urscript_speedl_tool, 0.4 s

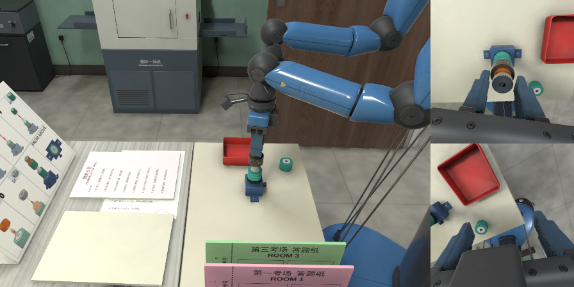R 162 575 980, 0 100 0, 30 0 95, 94. L 115 587 776, 0 100 0, 23 0 97, 39. Base. Camera 746, 0 60 80, 100 0 0

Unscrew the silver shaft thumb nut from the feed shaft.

speedl(in_tool([0.000, 0.000, 0.000, 0.00, 0.00, 0.00]), a=5) # right
rq_move(0) # right
speedl(in_tool([0.001, 0.000, -0.002, 0.00, 0.00, -0.14]), a=5) # left
rq_move(255) # left
set_base([0.000, 0.000, 0.000])
